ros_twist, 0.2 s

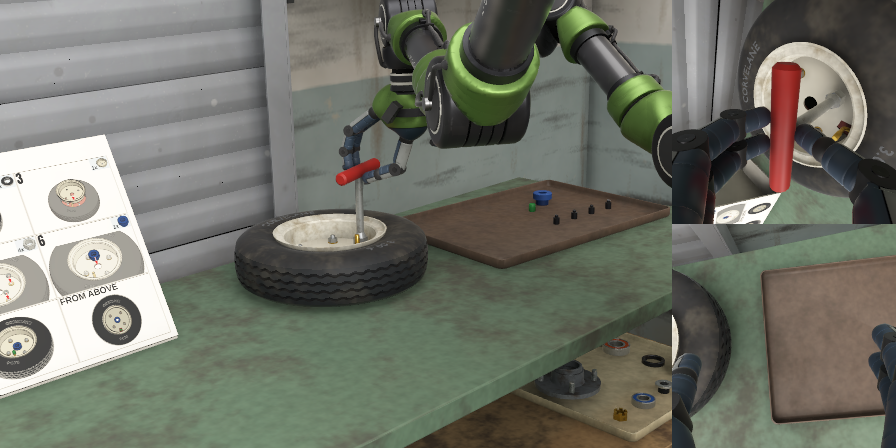R 633 -303 204, 53 -6 -85, -12 -99 0, 126, tips 0 -75 146, 12 74 147, -12 74 146. L 671 -90 178, 57 21 -80, -77 -20 -60, 17, tips 0 16 145, 12 -18 147, -12 -17 147. Base. Camera -344 849 505, 72 -63 -29, -66 -75 -4

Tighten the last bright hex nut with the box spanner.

right_twist: {linear: {x: 0.000, y: 0.000, z: 0.000}, angular: {x: 0.00, y: 0.00, z: 0.00}}
right_gripper: {position: 0.126}
right_thumb: {thumb_x: 0.000, thumb_y: 0.000, thumb_z: 0.000}
right_index: {index_x: 0.000, index_y: 0.000, index_z: 0.000}
right_middle: {middle_x: 0.000, middle_y: 0.000, middle_z: 0.000}
left_twist: {linear: {x: -0.010, y: 0.028, z: 0.078}, angular: {x: -0.41, y: 0.08, z: 0.46}}
left_gripper: {position: 0.023}
left_thumb: {thumb_x: 0.000, thumb_y: 0.027, thumb_z: 0.002}
left_index: {index_x: 0.000, index_y: -0.025, index_z: 0.001}
left_middle: {middle_x: 0.000, middle_y: -0.025, middle_z: 0.001}
cmd_vel: {linear: {x: 0.000, y: 0.000}, angular: {z: 0.00}}
